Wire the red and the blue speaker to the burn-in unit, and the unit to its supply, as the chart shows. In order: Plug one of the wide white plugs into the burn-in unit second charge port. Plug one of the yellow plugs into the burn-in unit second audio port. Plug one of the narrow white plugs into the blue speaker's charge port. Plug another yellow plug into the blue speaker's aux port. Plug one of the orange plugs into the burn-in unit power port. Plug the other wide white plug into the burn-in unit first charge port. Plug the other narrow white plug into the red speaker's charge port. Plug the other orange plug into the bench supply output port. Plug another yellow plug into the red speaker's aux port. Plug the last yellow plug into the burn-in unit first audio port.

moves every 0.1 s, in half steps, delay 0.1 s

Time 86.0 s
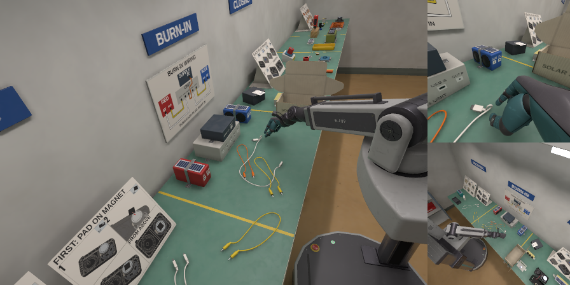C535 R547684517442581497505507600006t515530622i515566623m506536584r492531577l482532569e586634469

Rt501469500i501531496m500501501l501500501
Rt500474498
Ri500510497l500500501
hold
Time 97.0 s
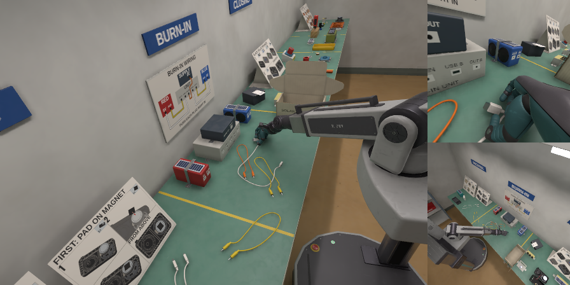C535 R533696519452588497493500600015t517523605i517569605m506536587r492532578l482532571e572643473

R498480499501500490500t500502499i500499500
R496484499502500482500t501504500
R494484500501500477500
R496484499500500475500
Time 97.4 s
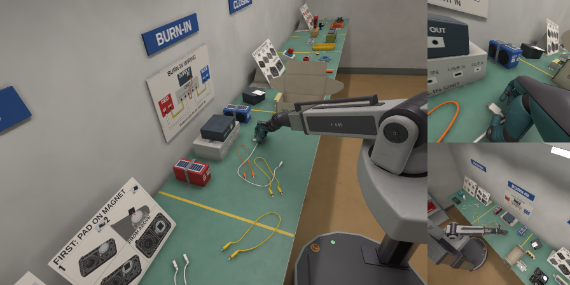C535 R533693519458591497493500600014t516524604i517569606m506536587r492532578l482532571e570638473

R496484499501500477500
R496488501502500482500
R497492501503500486500
R497494501501500490500
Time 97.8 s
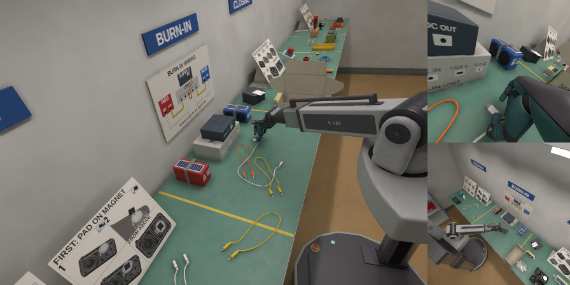C535 R533689519475597498493500600012t517526604i517569606m506536587r492532578l482532571e563633472

R498496499
hold
hold
hold
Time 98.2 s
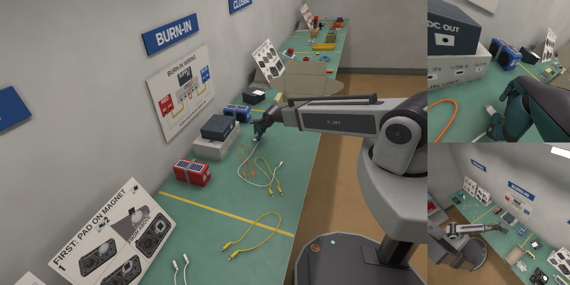C535 R533688519478598499493500600012t517526604i517569606m506536587r492532578l482532571e562632472

R496504499500506500500
R496508501500512500500t500501499i500496498m500500499r500499499l501500499
R494512500500518500500t500500499i500499500m501500500l501500500
R494514500499522502500i500498499
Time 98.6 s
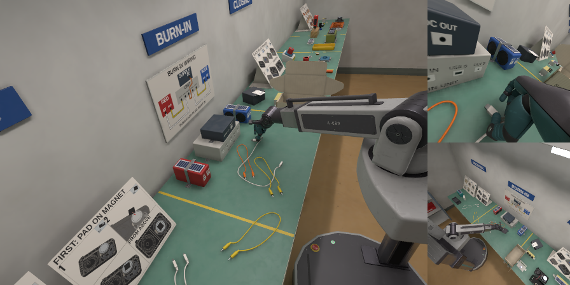C535 R533690519478597500501500600010t517527604i518567605m506536586r492531578l482532570e560633471

R492516499499526502500t501501500i500501500m500500501
R492516499499526502500
R494516500502522501500
R494516498502516501500
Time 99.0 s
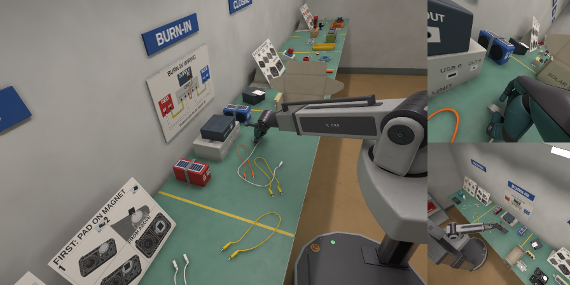C535 R532693519476597505520500598009t518528604i518568605m506536587r492531578l482532570e555636470

R496518499500508500500
R498520499
hold
R497504501r499500500
